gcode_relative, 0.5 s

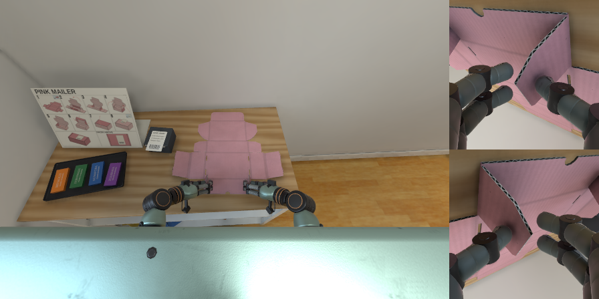R 358 -109 64, 50 57 -66, -34 83 45, 22, tips 0 -20 145, 12 19 147, -12 19 147. L 359 81 64, 49 -57 -66, 35 82 -45, 19, tips 0 18 145, 12 -18 146, -12 -18 146. Base. Head 0 60. Camera 117 0 770, 50 0 -86, 0 -100 0

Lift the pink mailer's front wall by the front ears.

T1 G91 G1 X3.2 Y-20.3 Z-7.5 A-3.2 B0.9 C-2.7 S13.2
T1 M100 (thumb) 0.0 0.2 -0.2
T1 M100 (index) 0.0 -0.9 -0.2
T1 M100 (middle) 0.0 0.1 -0.2
T2 G91 G1 X3.6 Y21.3 Z-6.8 A3.3 B0.4 C2.6 S17.6
T2 M100 (thumb) 0.0 3.0 2.4
T2 M100 (index) 0.0 -1.5 1.6
T2 M100 (middle) 0.0 -1.5 1.6
